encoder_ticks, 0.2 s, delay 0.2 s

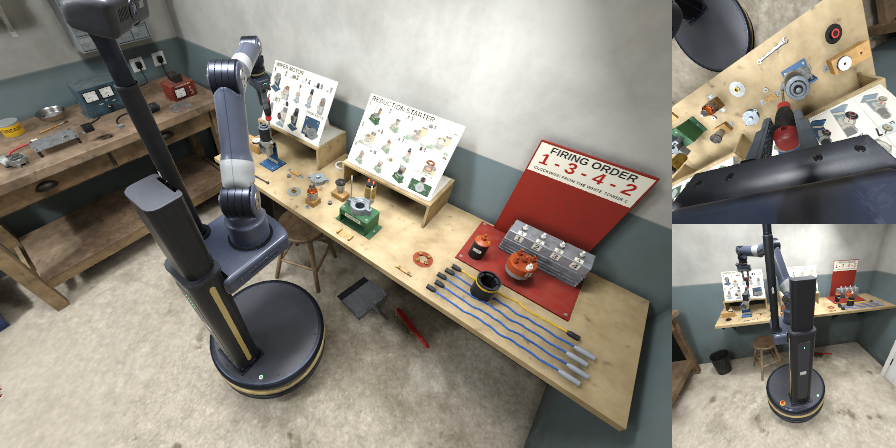R joints -39 32 56 -2 89 -126, 464 322 1175, 7 0 -100, 26 97 2, 31. Torso joints 536. Base. Camera -322 -719 1771, 53 44 -73, 63 -77 0
1599,2410,2687,2022,3060,618,31,536,0,0,2048

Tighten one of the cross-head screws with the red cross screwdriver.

1596,2418,2686,2016,3061,709,22,536,0,0,2048
